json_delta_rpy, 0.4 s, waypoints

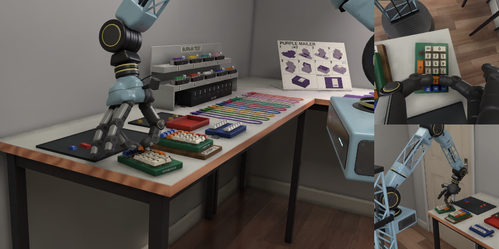R 608 -21 38, -29 26 -92, 53 84 7, 10, tips 0 -19 158, 30 109 168, 0 15 160, -30 109 168. Camera 286 900 340, 21 -95 -24, -97 -23 4

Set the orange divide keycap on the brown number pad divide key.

{"arm": {"position": {"x": 0.1, "y": 1.3, "z": -9.0}, "rotation": {"roll": -5.9, "pitch": 3.7, "yaw": 1.5}, "grip": 0.00, "thumb": {"thumb_x": 0.0, "thumb_y": 2.0, "thumb_z": -1.5}, "index": {"index_x": 0.0, "index_y": 1.0, "index_z": 0.0}, "middle": {"middle_x": 0.0, "middle_y": -3.0, "middle_z": -1.0}, "ring": {"ring_x": 0.0, "ring_y": 0.1, "ring_z": -0.1}}}
